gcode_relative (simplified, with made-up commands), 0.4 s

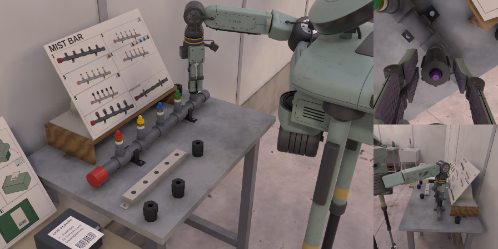R 664 -138 120, 0 0 -100, 76 -65 0, 46. Base. Camera -69 1019 798, 47 -71 -53, -83 -55 0

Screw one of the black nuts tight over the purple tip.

G91 G1 X0.3 Y0.2 Z-0.2 A0.0 B-0.1 C36.5 S46.2
